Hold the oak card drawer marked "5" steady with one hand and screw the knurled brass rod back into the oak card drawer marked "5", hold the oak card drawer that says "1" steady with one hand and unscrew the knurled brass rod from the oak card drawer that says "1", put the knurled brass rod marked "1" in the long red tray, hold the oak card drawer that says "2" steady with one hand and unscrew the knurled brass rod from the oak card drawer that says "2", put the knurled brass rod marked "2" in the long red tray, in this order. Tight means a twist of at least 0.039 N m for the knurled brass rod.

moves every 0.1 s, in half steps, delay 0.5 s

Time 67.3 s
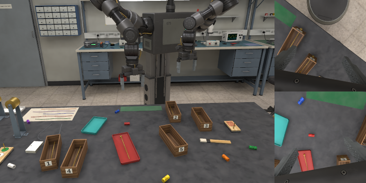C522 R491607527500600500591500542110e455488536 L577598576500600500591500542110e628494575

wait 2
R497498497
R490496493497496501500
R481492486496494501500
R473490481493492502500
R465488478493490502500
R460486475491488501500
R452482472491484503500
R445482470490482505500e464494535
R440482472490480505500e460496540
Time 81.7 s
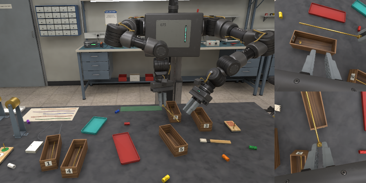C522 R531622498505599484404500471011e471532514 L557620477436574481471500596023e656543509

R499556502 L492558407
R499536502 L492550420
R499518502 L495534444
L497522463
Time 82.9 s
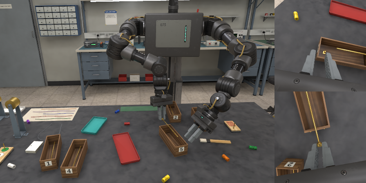C522 R531642498505599484404500471011e473547516 L554639447436574481471500596023e632556505

R463504616e474510509 L459544489
R460504630500502500500 L471532491498500499477
R459514634 L487516496
R464528625
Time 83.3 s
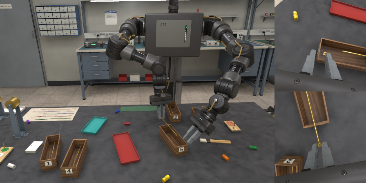C522 R530642502505599484404500471011e472547516 L552642446436574481471500596023e629558506

R479558579
R493576527
R501562490
R505530477
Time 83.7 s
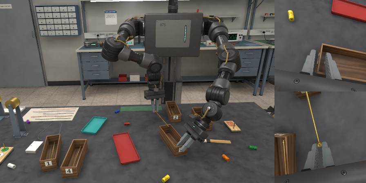C522 R522643525505598483404500472011e467549518 L545650444436574481471500596023e615565508

R507506479
hold
hold
hold
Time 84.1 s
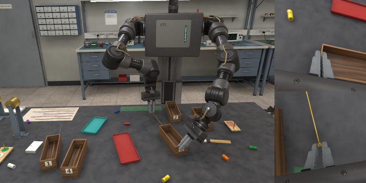C522 R519654538504599484404500472011e466561521 L545650444436574481471500596002e614566508

hold
R499500497
R499500496
R500500494
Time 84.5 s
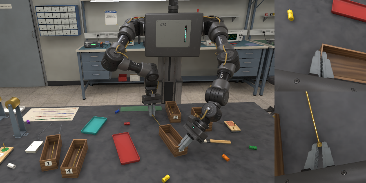C522 R520656535505599484404500472011e465564523 L545650444436574481471500596002e614566508

R502498494
R502498494
R502500494
R502500494
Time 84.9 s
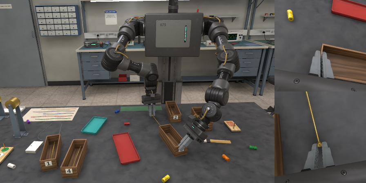C522 R520656535505599484404500472011e465564523 L544650444436574481471500596002e614566508

R502500494
hold
hold
hold
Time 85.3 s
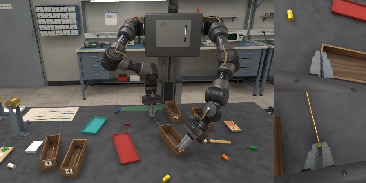C522 R520656534505599484404500472011e464563522 L544650444436574481471500596002e614566508

R504500487
R510500468
R518498443e509482490
R522498425e519476487
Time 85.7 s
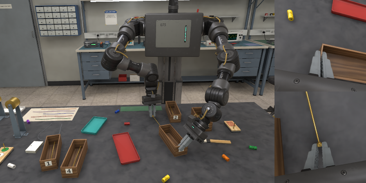C522 R520656533505599484404500472011e464563522 L544650444436574481471500596002e614566508

R525498416498500506500e537478482
R525500416496500513500
R524500424491500529500
R521500433485498546500e657480477
R516498442482498557500e692480490
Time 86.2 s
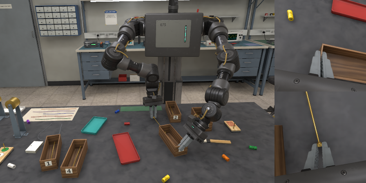C522 R522656527504599484404500472011e465562522 L544650444436574481471500596002e614566508

R515496448480500561500e696494512
R512494456482500549500e653512526
R512496464487500534500
R507498473493500517500
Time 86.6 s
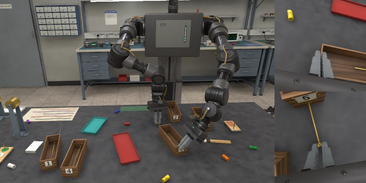C522 R526657511496598482405491472011e477558518 L544650444436574481471500596002e614566508

R504498480496500507500
R502498488
hold
hold
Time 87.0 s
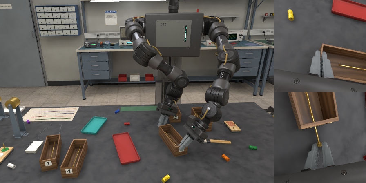C522 R530656500461588472415454474011e511557518 L545650444436574481471500596002e614566508

hold
hold
hold
R501500498498500499500
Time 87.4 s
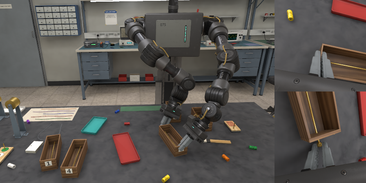C522 R531656496455584469419447476011e518558521 L544650444436574481471500596002e614566508

R501500496
R502500494
R502498492
R502498492
R502498492
hold
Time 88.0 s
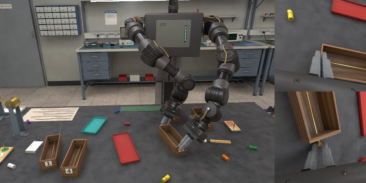C522 R531656496455584469419447476011e518558521 L544650444436574481471500596002e614566508

R501500496
hold
hold
hold
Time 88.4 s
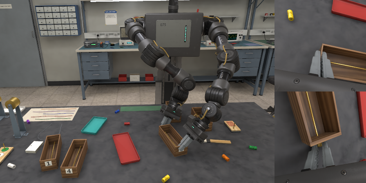C522 R531656494455584468419447476011e518558521 L545650444436574481471500596002e614566508

R503498497
R504498495
R502498494499500497500
R501500496501500490500
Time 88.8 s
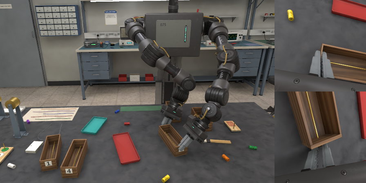C522 R531656493455584468419447476011e519558521 L544650444436574481471500596002e614566508

R499502497510500470500
R500502500518500443500
R499504502527500416500
R502502501532502399500
R504500501532502393500
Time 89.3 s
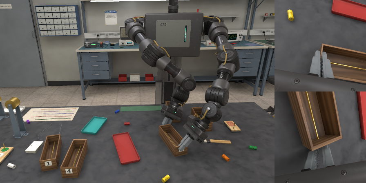C522 R532656493455584468418447476011e519558521 L545650444436574481471500596002e614566508

R504498499530502398500
R503496497520500424500
R501496496513500454510
R503496499507498483500
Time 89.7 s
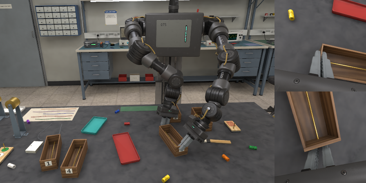C522 R532656493485596477406479472011e494553515 L545650444436574480471500596002e614566508

R502498501503496503500
R501502503497496530500e543468472
R497504501486498556500
R500502500475500584500
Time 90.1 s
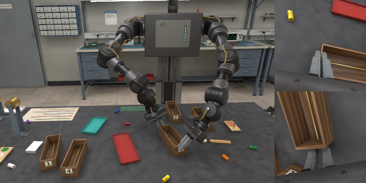C522 R532656493547588497414545475011e456561524 L544650444436574480471500596002e614566508

R497502501470500602500
R497498497466498607500
R495494496467498603500
R499490497474500576500
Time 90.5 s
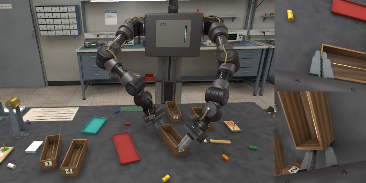C522 R532656493548588500415546474021e457560524 L544650444436574481471500596002e614566508

R502492501483500547479
hold
R497500501500500500500
R496502499509502471500e427472472
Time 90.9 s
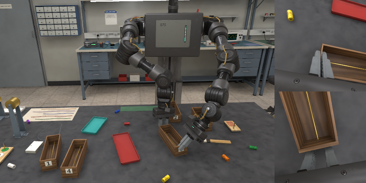C522 R532657493481596480407476471021e503554516 L545650444436574481471500596002e614566508

R499504502518500445500
R501504503526500418500 L500500500
R503504505532500399500
R503502503535502391500
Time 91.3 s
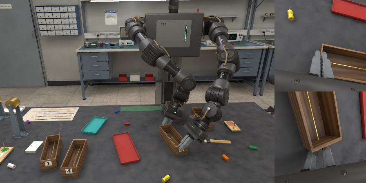C522 R532656493455585472418448475011e519558521 L545650444436574481471500596002e614566508

R502500501532502399500
R501498498522500425500
R500498500512500456510
hold
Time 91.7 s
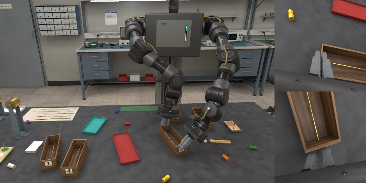C522 R532656493484597480407479471011e495552515 L545650444436574480471500596002e614566508

R502500501499500502500
R502500501491500529500
R500502500482500555500
R499502502475500584500e640442444
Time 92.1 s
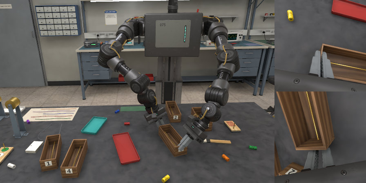C522 R532656493546589500414545474011e458560523 L544650444436574480471500596002e614566508

R498502499470500602500
R497498497466500607500
R497496497468500601500
R499492497476500576500
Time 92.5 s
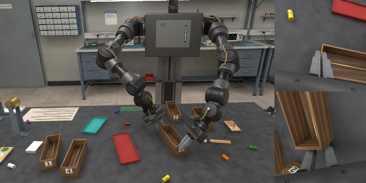C522 R532656493547588500415546474021e458560524 L545650444436574481471500596002e614566508

R500490500485500548479
R496494499
R497500501500500500500
R498504499507500471500
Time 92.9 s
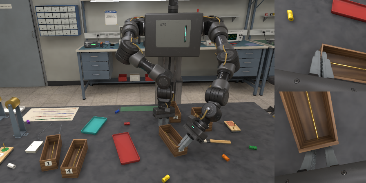C522 R532657493489598483405485471021e491553515 L545650444436574481471500596002e614566508

R500504500518500443500
R501504503527500416500
R501504503532500399500e253494499
R503502503534502393500
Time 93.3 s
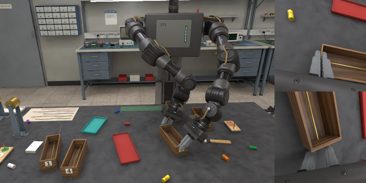C522 R532656493455585472418448475013e519557521 L545650444436574481471500596002e614566508

R504500501530502398500
R502498501522500425500
R501498498513500454510
hold
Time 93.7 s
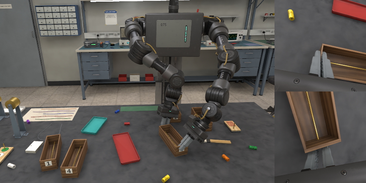C522 R532656493492598484405488471011e483553515 L545650444436574480471500596002e614566508

R502500501499500502500
R502500501490500530500
R499502502482500557500
R499502502476500583500
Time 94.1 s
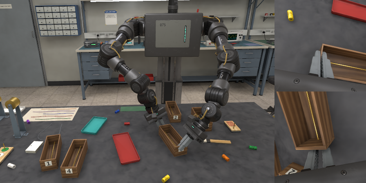C522 R532656493549587501416548474011e456561524 L544650444436574480471500596002e614566508

R498502499470500600500
R497498497466500607500
R496494494468498601500
R499490497474500576500
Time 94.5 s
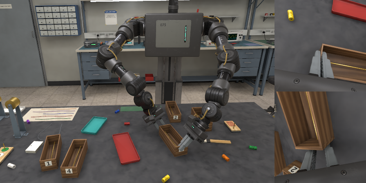C522 R533656493547588500415546474021e458560524 L544650444436574481471500596002e614566508

R500492500483500547479
hold
R496500501499500502500
R496502499509500473500e433474474
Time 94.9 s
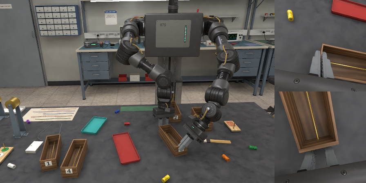C522 R532657493489598483406484471021e491553515 L544650444436574481471500596002e614566508

R500504500518500445500
R501504503527502416500
R503504503533502397500
R503502503534500393500
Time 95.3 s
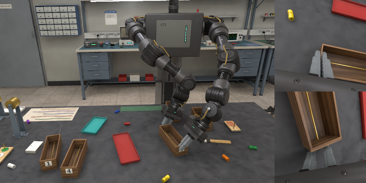C522 R532656493456585472418449475011e518558521 L545650444436574480471500596002e614566508

R502500501530500398500
R503498499522500425500
R503498499513500454500
hold
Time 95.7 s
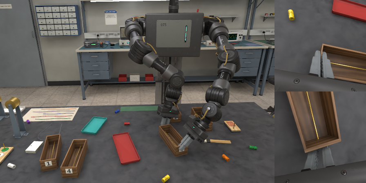C522 R532656493484597481406479471011e495552515 L545650444436574480471500596002e614566508

R501500503
R498498506501500498500
R495498509
hold
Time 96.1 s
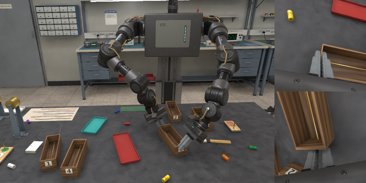C522 R532656493549587501416548474011e456561525 L544650444436574480471500596002e614566508

R498502506500500500500
hold
hold
hold
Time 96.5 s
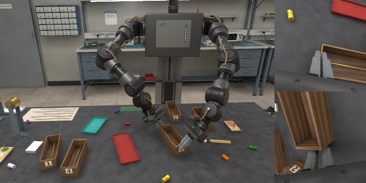C522 R533656493554584502419553475011e455562526 L544650444436574481471500596002e614566508

R498500499501500503510
R501500496499500510500
R501502496492500533500
R501502498484498558500e582452455
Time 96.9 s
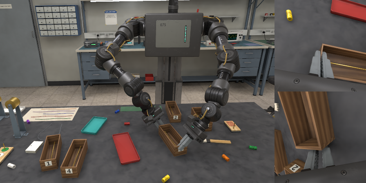C522 R533656494555584501419553475011e454563526 L544650444435574481472500596002e614566508

R500502500476498583500
R496502499470500602500
R497500497466500607500
R497494495465498602500
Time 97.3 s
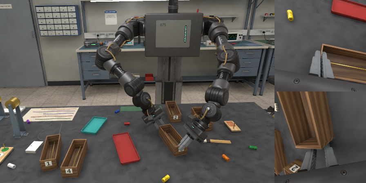C522 R532656493553585501418551475021e455562525 L544650444436574481471500596002e614566508

R499490497474498576500
R500490500483500547479
hold
R497500501500500500500
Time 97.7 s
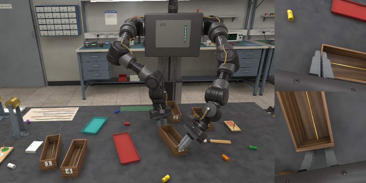C522 R532657493507599489404503471021e479554516 L544650444436574481471500596002e614566508

R498502499509500471500
R502504501518500445500
R501504503526500418500e287470470
R503504505532500399500
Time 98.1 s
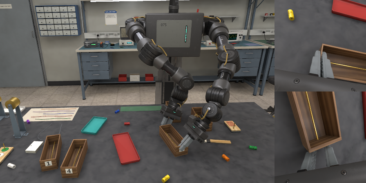C522 R532656492457586472417451474021e517557520 L545650444436574480471500596002e614566508

R503502503534500393500
R502500501532500399500
R501498498522500425500
R501498498513502454500
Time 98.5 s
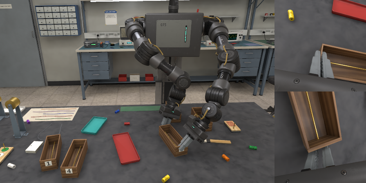C522 R532656493477595478408471472010e495553515 L545650444436574480471500596002e614566508

R504498499504502480500
hold
R500498500501500498500
hold
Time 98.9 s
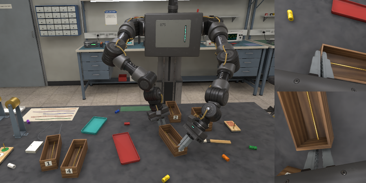C522 R532656493536593497410534472011e463557521 L544650444436574480471500596002e614566508

hold
R500500500
R500500500499500502510
R500500500499500504500
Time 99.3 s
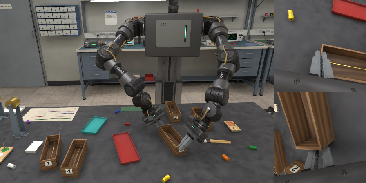C522 R533656493554584502419553475011e455562526 L545650444436574480471500596002e614566508

R501500503494500519500
R501502503488500544500
R502502501479500571500e607446448
R498502499472500594500
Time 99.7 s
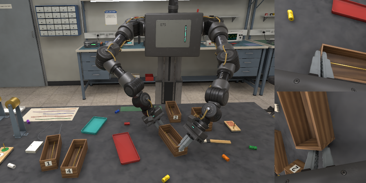C522 R532656493555584502419553475011e455562526 L544650444436574480471500596002e614566508

R496500499466500605500
R495496496466498607500
R497492497471498590500
R501490498480500563500
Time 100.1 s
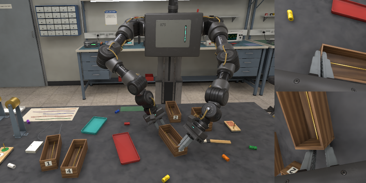C522 R532656493543590499413541474021e459559523 L544650444436574481471500596002e614566508

R498494499488502532479
R497498501
R496502501504500487500
R499504502513500458500
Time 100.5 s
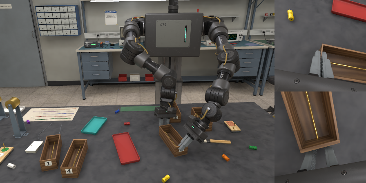C522 R532657493481596480407476471021e497554515 L545650444436574481471500596002e614566508

R499504502523500430500
R501504504530500407500e262478483
R503502503534500395500
R503500503534500393500
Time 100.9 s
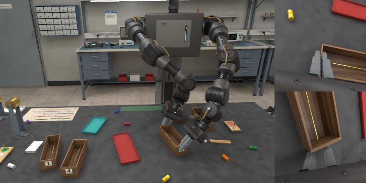C522 R532656493455585472418449475011e519558521 L545650444436574481471500596002e614566508

R502498501527500410500
R501498498518500438500
R503498499508500469510
hold
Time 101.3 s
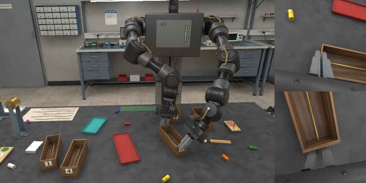C522 R532656493501599486404497471011e477553516 L545650444436574480471500596002e614566508

R502500501495502515500
R499500502488502543500
R499502502479500571500
R497502501472500594500
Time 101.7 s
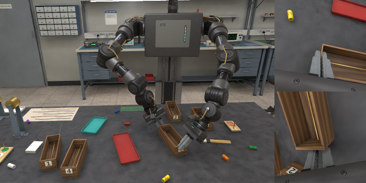C522 R532656493550587501416548474011e457561524 L544650444436574480471500596002e614566508

R498500499468498605500
R497498495465498609500
R497494495471500591500
R501490498478500562500
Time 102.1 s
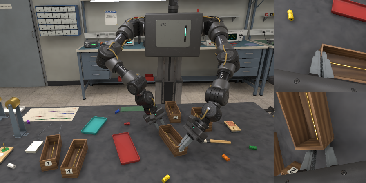C522 R532656493543590499413542474021e459559523 L544650444436574481471500596002e614566508

R496492499488500532479
R497498501496500511500
R496502501504500487500e469484486
R499504502513500458500
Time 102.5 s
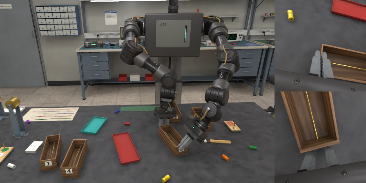C522 R532657493481596480407476471021e497554516 L545650444436574481471500596002e614566508

R501504503523502430500
R503504505532502407500
R503502503534500395500
R501500503533500391500
